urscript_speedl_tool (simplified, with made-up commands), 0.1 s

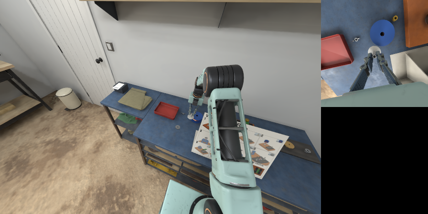R 252 644 569, 1 100 0, 92 0 -40, 14. Base. Camera 1543, 0 71 70, 100 0 0

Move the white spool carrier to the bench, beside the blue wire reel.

speedl(in_tool([-0.028, -0.095, 0.154, 0.00, 0.00, 0.00]), a=5)
rq_move(255)
set_base([0.000, 0.000, 0.00])
